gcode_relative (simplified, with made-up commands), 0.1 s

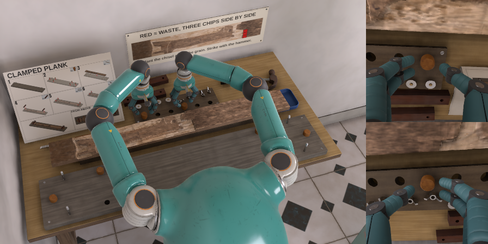R 638 -75 34, 0 -1 -100, 0 100 -1, 40, tips 0 -29 145, 12 28 146, -12 28 146. L 635 105 35, -1 1 -100, 1 100 1, 40, tips 0 29 145, 12 -28 146, -12 -28 147. Base. Camera -540 304 1376, 61 -19 -77, -30 -95 0

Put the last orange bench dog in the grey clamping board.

T1 G91 G1 X0.3 Y-0.6 Z-6.5 A0.0 B0.0 C0.0 S39.7
T2 G91 G1 X0.0 Y0.2 Z-6.8 A0.0 B0.0 C0.0 S40.4
